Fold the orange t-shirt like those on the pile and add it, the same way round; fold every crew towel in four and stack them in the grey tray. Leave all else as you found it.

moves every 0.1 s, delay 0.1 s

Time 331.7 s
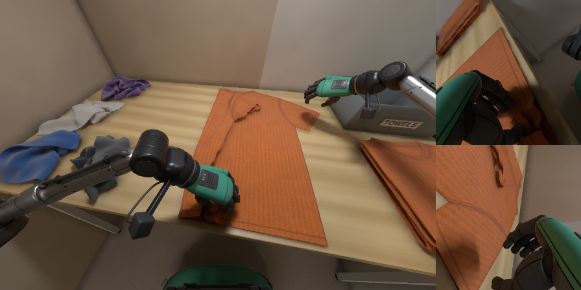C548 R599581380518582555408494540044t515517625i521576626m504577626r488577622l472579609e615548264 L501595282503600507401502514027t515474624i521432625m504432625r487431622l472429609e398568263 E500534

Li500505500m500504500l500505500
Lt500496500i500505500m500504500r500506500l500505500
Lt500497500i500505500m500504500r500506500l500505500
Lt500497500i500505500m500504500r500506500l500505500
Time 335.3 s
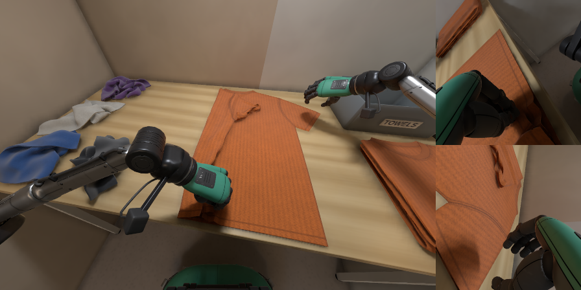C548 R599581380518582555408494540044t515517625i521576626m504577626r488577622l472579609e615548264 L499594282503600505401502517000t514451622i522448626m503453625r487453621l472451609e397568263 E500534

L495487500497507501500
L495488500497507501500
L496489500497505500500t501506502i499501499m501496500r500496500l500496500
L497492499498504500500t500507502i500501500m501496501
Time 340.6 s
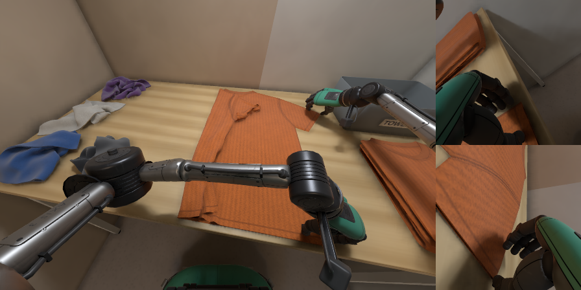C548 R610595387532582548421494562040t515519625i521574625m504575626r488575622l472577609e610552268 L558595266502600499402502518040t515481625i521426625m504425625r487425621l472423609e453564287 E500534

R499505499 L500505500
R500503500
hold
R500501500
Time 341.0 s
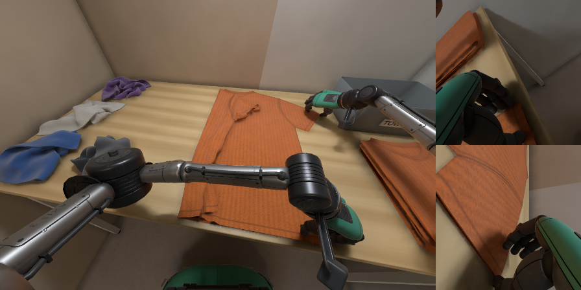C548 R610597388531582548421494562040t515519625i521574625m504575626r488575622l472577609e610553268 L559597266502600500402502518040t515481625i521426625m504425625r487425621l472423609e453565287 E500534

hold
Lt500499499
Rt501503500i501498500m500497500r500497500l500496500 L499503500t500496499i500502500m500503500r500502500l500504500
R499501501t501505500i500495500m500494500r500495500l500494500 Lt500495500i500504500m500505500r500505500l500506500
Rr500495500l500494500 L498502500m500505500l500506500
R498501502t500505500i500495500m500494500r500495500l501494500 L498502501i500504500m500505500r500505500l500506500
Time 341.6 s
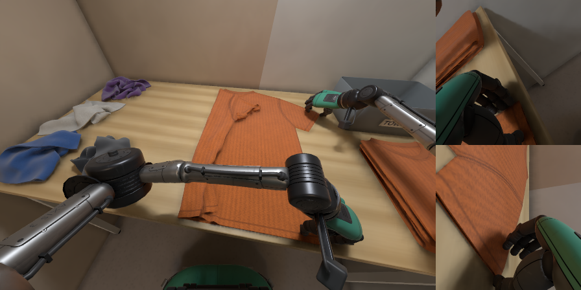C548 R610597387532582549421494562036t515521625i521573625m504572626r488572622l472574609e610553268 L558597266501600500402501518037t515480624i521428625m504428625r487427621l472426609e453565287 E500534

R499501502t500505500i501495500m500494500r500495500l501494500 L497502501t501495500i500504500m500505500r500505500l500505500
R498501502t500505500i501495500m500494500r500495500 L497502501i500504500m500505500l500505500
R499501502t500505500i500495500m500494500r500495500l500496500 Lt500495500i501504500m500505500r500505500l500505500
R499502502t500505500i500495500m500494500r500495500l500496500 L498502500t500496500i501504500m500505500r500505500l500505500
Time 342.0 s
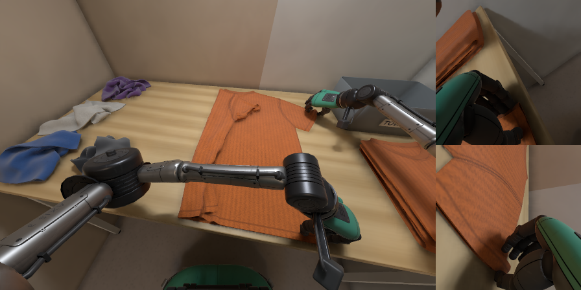C548 R609597388531582549421493561024t515527625i521568625m504564626r488566622l473566609e609553269 L557597267501600500402501518027t515475624i520433625m504434625r487433621l472433609e452565287 E500534

R499502502t500505500i500495500m500494500r500495500l500496500 L497502500t500495500i500504500m500505500l500505500
R499502502t500505500i500494500m500494500r500495500l500496500 L497502501t500495500i500504500m500505500r500505500l500504500
R499502502t500505500i500494500m500494500r500495500l500496500 L497502501t501495500i500504500m500505500r500505500l500504500
Rt500505500i500494500m500494500r500495500l500496500 L497502501t501495500i500504500m500505500r500505500l500505500
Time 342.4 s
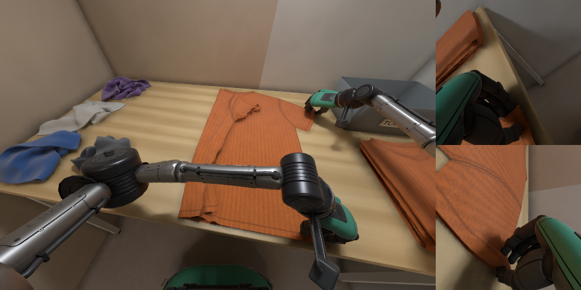C548 R608597389531582549421493561012t515533625i521562626m504557626r488560622l473562609e609553270 L556597267502600500402502518017t514471624i521438625m504440625r487439621l472439609e451565287 E500534

R500502501t500506499i501493499m500493499r500495500l500496500 Lt500495500i500504500m500506500r500505500
R499503502t500506499i501493499m500493499r500494500l500496500 L498502500t500495500i500505500m500506500r500505500l501505500
R499503502t500506500i500493500m500494499r500494500l500496500 L498502500t500494500i500505500m500506500r500505500l501505500
Ri500494500r500494500l500496500 L498502501t501494500i500505500m501506500r500505500l500505500
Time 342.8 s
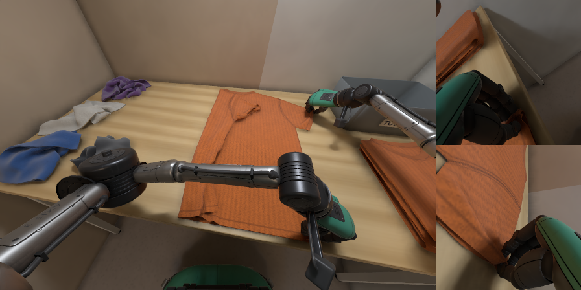C548 R607596390531581549421493561001t515538625i521556626m503551626r487554622l472557609e608553270 L555597267502600500402502518007t514466625i521442625m503446626r487445622l472444609e450565287 E500534

Rt500504499i500497499r500495500l500494500 Lt501493500i500506500m501506499r500505500l500505500
Rt502521492i499488495m501493496 Lt501492499i500507499r500505500
Rt504537481i498479490m502488493 Lt500497499i500508498m500502498
Rt506547472i498475487m502486492 Lt501486495i499508497m500506497
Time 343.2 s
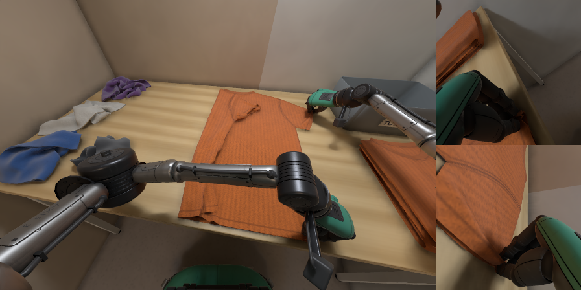C548 R607597390531582549421493561000t515537626i521552626m503548626r487547622l472550609e608553271 L555596267502600500402502518001t515464626i522446627m504449627r487451622l472451609e449565287 E500534

Lt503469487i498516493m501510495
Lt506456476i497523488m501514492
Lt507453472i496525487m501515491
L499503500
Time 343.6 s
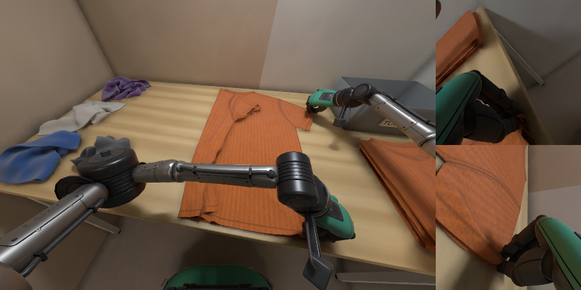C548 R607596390531581549421493561000t516540625i521553626m504547625r487547622l472549609e608553271 L555597267502600500402502518000t514462625i523449626m505449627r487453622l473451609e449565287 E500534

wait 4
R501501501 L499501501
R500499501 L499500501
R500495501 L500498501
R499490500t505541476i497475487m501489493e503493499 L500496500
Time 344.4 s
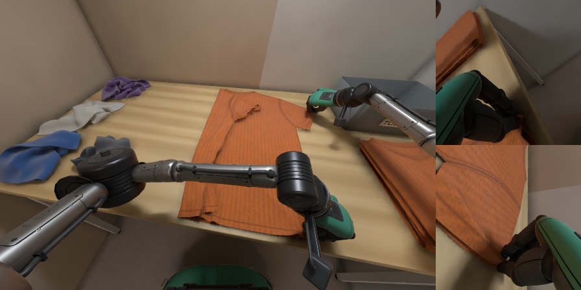C548 R607596390531582548421494561000t516540625i521554627m504547625r487547622l472549609e608553271 L555596267502600499402502518000t514462625i522448626m506449626r487453622l473451609e449565287 E500534

R498484500t504535482i498479490m501491494 L499494500
R496480500t502527488i498483493m501494496 L498492499
R492478501500498500500t501522491i498484494m501496498 L497490500
R489475502500497500500 L496489501m500516491
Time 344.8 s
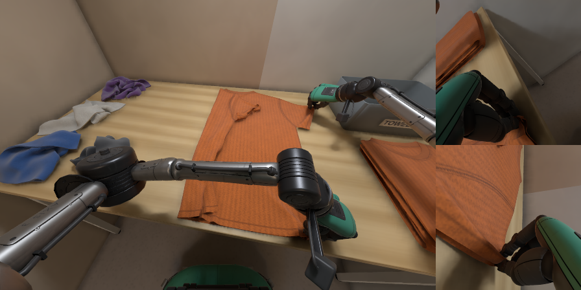C548 R606591390531582548421494561000t516541625i522555627m503545624r487547622l472549609e609550270 L554594267502600500402502518000t514462625i522448626m506449626r487453622l473451609e449564287 E500534

R484472503500496500500 L494488501
R479469503500496501500 L492487501
R473470504500495501500 L490487501t509457474
R468471505501494501500 L488488501
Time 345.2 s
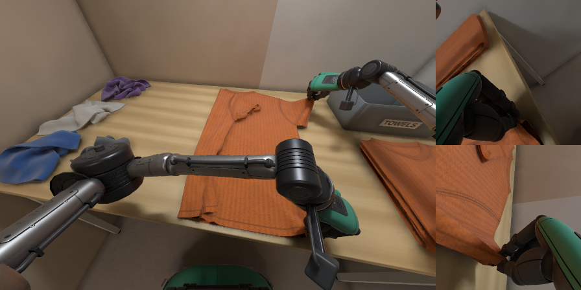C548 R600580391529582550418494557000t517541625i523555627m504545625r487547622l472549609e608547272 L552589267502600500402502518000t512457624i522452625m503448627r487453622l473451609e448562288 E500534

R463474506501493501500 L486489502
R461477506500492501500e489491512 L486490503t509459475
R458481507500491501500e486491514 L485491502
R456484507501491501500 L484493502m503518490
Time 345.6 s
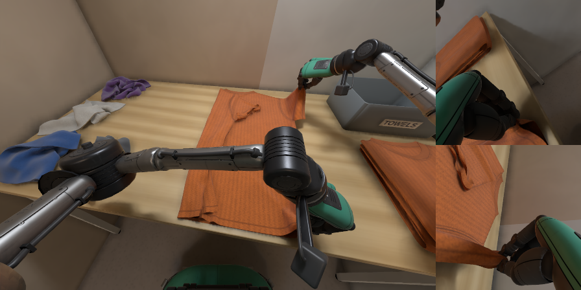C548 R587570393524582553414492551000t517541625i523555627m504545625r487547622l472549609e605544276 L548585268502600500402502518000t512456623i522451625m503448627r487453622l473451609e443561289 E500534

R454487508501491501500 L483494502
R453490508501491502500 L483496503i497522488
R453495508500490502500 L482498503
R453499507500490501500 L482500503
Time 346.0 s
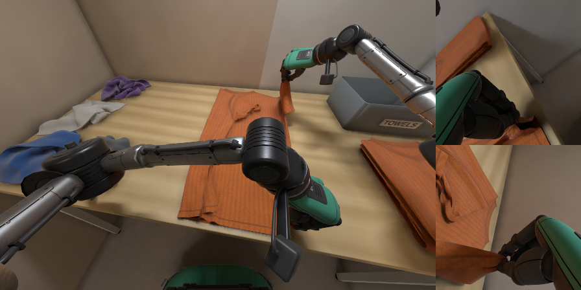C548 R569564396516581556409491539000t517541625i523555627m504545624r487547622l472549609e597542283 L541582269502600500402502518000t512454623i522452625m502448628r487453622l473451609e437560288 E500534

R454503507501491501500 L483501503e481498497
R455507507501491501500 L484502502
R457512507501491501500 L484504502
R459515507501492501500 L485507502
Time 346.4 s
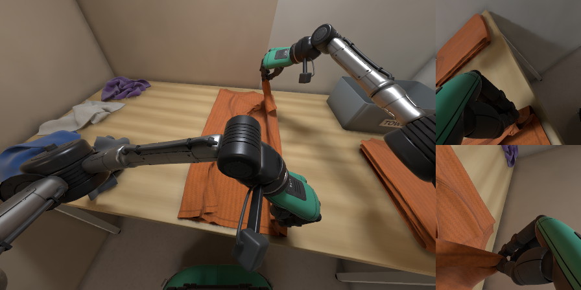C548 R547564400505581558404488525000t517541625i523555627m504545624r487547622l472549609e586542288 L533583271502600500402502518000t512453623i521452625m502447628r487453622l473451609e430560287 E500534

R463519506501493501500 L486508503
R467521506501493501500 L488509502
R471524505500494501500 L489510502
R475525504500495501500 L491511501
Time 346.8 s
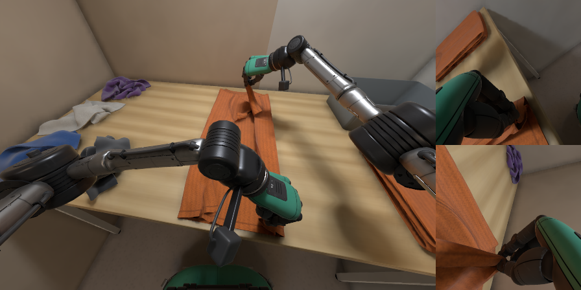C548 R531572402498581559402487514000t517541625i523555627m504545624r487547622l472549609e574543292 L527586271502600499402502518000t511453623i521451625m502447628r487453622l473451609e423562284 E500534

R481525503501496500500 L493511501t510463476
R486524502501497500500 L495510500
R491522501 L497509500
R495519501 L498508500
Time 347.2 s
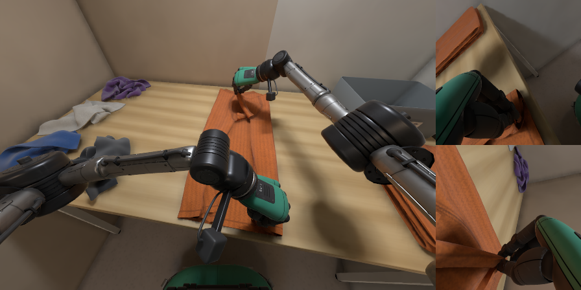C548 R523582404493580559401486508000t517541625i523555627m504545624r487547622l472549609e563544294 L524590272502600499402502518000t511452622i521452625m502447628r487453622l473451609e419564282 E500534

R497515501e477490502 L499507500
R498512499500499500500e477488502 L499505500
R498508498e492498500 L499503500
R500506498e508510499 L500502500
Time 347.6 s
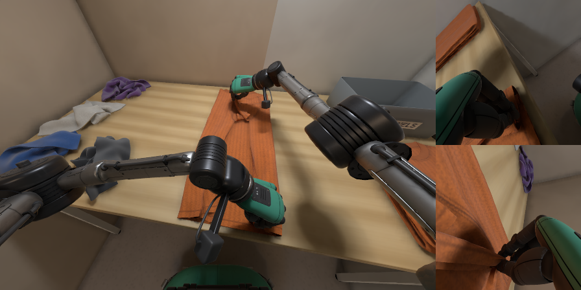C548 R521589404493580559401486507000t517541625i523555627m504545624r487547622l472549609e554542295 L524593272502600499402502518000t511452622i521452625m502447628r487453622l473451609e418565281 E500534

R501502500e510509499 L501501500
Re505504500
hold
hold
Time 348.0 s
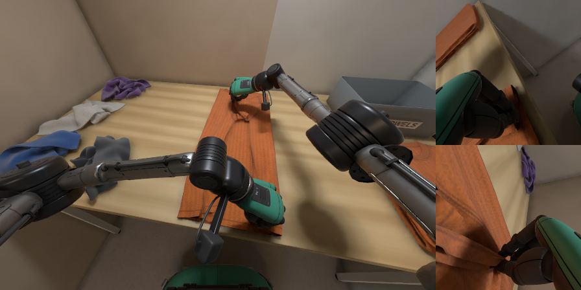C548 R521591403493581559401486507000t517541625i523555627m504545624r487547622l472549609e556544294 L524594272502600499402502518000t511452622i521452625m502447628r487453622l473451609e418565281 E500534

hold
L500500500
hold
Rt500518493i497487495m501499499r500503500l499502501e496497500 Lt509468480i498518490m503515491r500497500l499498501
R500500500500501500500t499502497i498501498m500512501r499511501l498509502e489492502 Lt506490494i499500498m502498497r500492500l497489502
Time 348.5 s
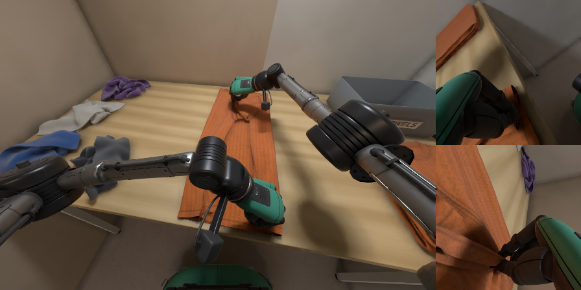C548 R521590404493580559401486507000t517541625i523555627m504545624r487547622l472549609e557544294 L524594272502600499402502518000t511452622i521452625m502447628r487453622l473451609e418565281 E500534

R500499501t498483500i499516500m500524502r499521501l498522501e492494501 Lt504519501i501478502m501482498r499475501l498477501
R500500501500502500500t498475500i500519499m500528502r500523500l501526499e505504500 L499501500t504530503i501474501m500480498r499474500l500476500
R500501501500502500500t499475501i500519499m500518500r501515499e515513499 L498501500t505536503i500475500m501482498r500481500l502484499
R498501500500503500500t500488500i500509499m500510499r501510499e517514497 L498500500t501519501m501491499r501491499l501492499
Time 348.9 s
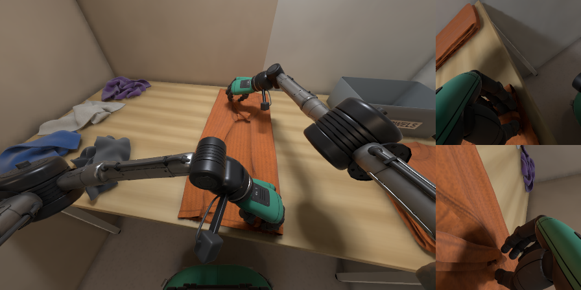C548 R521591404494581559401486509031t515524625i521571626m504570626r487569622l471573610e555543295 L524594272502600499402502518027t515472624i522430626m504429626r487429622l471428610e418565281 E500534

R497501499500503500500r500506499l501503500 L497500500t500506500i499496500l501495499
R496500498500503500500 L496499500t500499500
R495500498500504500500r500502500 L495500500t500498500i500501500
R494501498500504500500 L494500501i500501500
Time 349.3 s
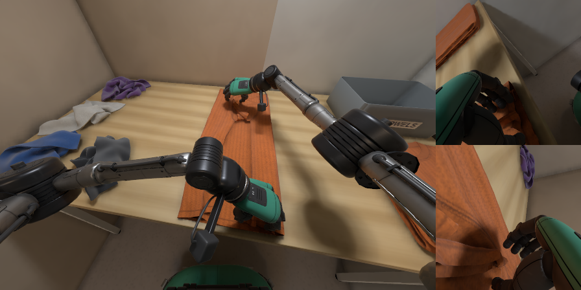C548 R520591404496581559402486512044t515517624i521577626m504576625r487576621l472579609e561548294 L522594272502600499402502518046t515484624i521423626m504423625r488423621l472421609e416565280 E500534

R493500498500503500500 L494500501
R493500498500503500500 L494499501
R493500497500504500500 L494499500
R492500497500504500500 L493500501
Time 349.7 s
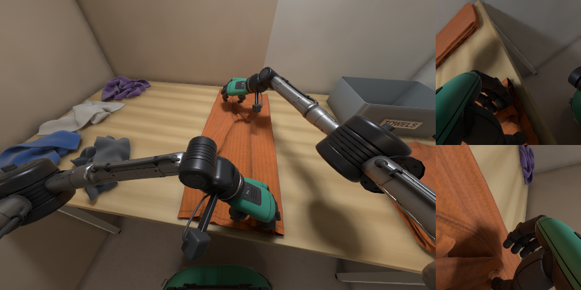C548 R517591403500581559403487518045t515517624i521577626m504576625r487577622l472579609e564550293 L520594273502600499402502518044t515483624i521424626m505423625r488423621l472421609e414565279 E500534

R492499497500505500500 L492500501
R490498495500506500500 L491499501
R488499492501506500500 L491499500
R487499490501506500500 L490499501
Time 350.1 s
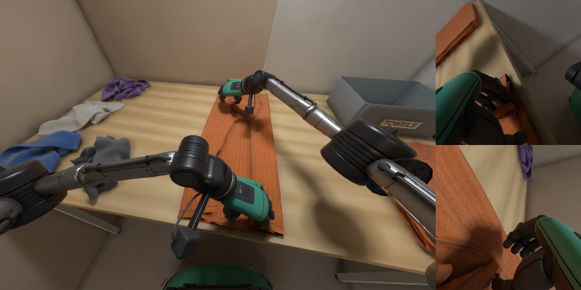C548 R514591402504581559404487525045t515517624i521577626m504576625r487577622l472579609e567552292 L517594273502600499402502518044t515483624i521424626m505423625r488423621l472421609e411564277 E500534

R487499491500505501500 L491498501
R489498492500505501500 L492498501
R492498494 L494499501
R495499496500502500500 L496500501
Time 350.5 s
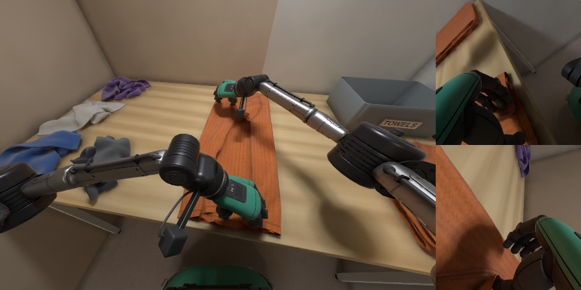C548 R509591398508580559407486533045t515517624i521577626m504576625r487577622l472579609e570552291 L513593273502600499402502518044t515483624i521424626m505423625r488423621l472421609e407563275 E500534

R498499498e502496501 L498499500
hold
hold
hold
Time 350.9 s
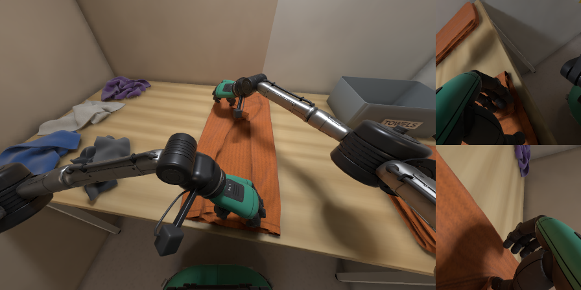C548 R508591397509581559407486534045t515517624i521577626m504576625r487577622l472579609e571551291 L512593274502600499402502518044t515483624i521424626m505423625r488423621l472421609e406563275 E500534

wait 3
R500499499 L500499500
R500496499500501500500 L500498500
R500492498 L499495500
R499488497 L499492500
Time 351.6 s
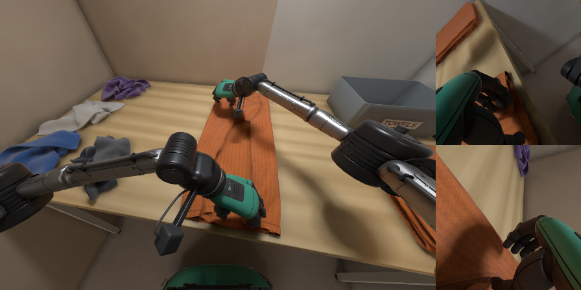C548 R508590397509581558407486534045t515517624i521577626m504576625r487577622l472579609e571551291 L512593274502600499402502518044t515483624i521424626m505423625r488423621l472421609e406563275 E500534

R499484496500501500500 L498489501
R500480495 L498487502
R500478494500502500500 L497484502
R501479492 L496483502
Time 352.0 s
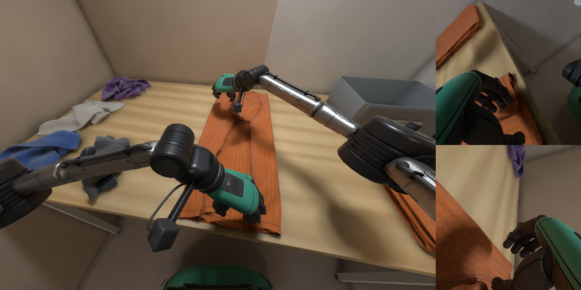C548 R508583395510581558408486535045t515517624i521577626m504576625r487577622l472579609e574549291 L511588274502600499402502518044t515483624i521424626m505423625r488423621l472421609e406561276 E500534

R500483490498503501500 L494483503500499500500
R501486488496503501500 L493485505500498500500
R502487487494504502500 L492486506500497500500
R504488485494504503500 L491488506500495500500
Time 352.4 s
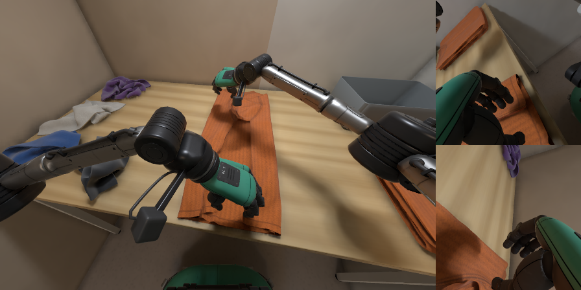C548 R508577391511582556409486539045t515517624i521577626m504576625r487577622l472579609e577547291 L509582276502600499401502516044t515483624i521424626m505423625r488423621l472421609e405558276 E500534

R507489484494504503500 L490488506500494500500
R508489482494504502500 L489489506500494501500e489489496
R510489482493504502500 L488489508500494501500
R512490481493504503500 L487490508500494500500
